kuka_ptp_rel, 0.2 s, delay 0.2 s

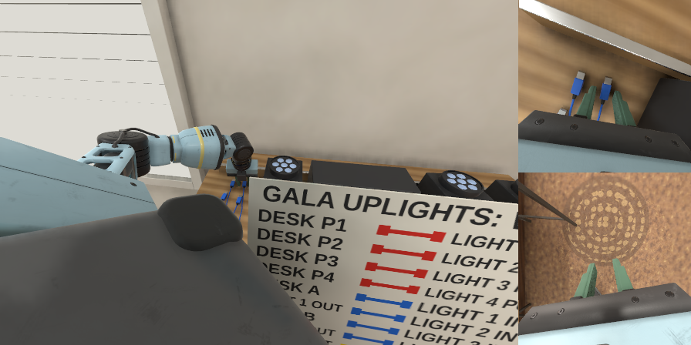R joints -23 64 63 115 -110 93 -152, 328 -614 197, 29 -15 -95, -47 -88 0, 30. L joints 63 73 -55 85 65 -69 64, 473 579 19, 15 18 -97, 77 -63 0, 30. Torso joints 437. Base. Head 52 40. Camera 150 67 578, 47 60 -64, 79 -62 0

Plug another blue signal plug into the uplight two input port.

L: PTP_REL {A1 -0.03, A2 0.05, A3 0.02, A4 0.03, A5 0.04, A6 0.09, A7 -0.01}
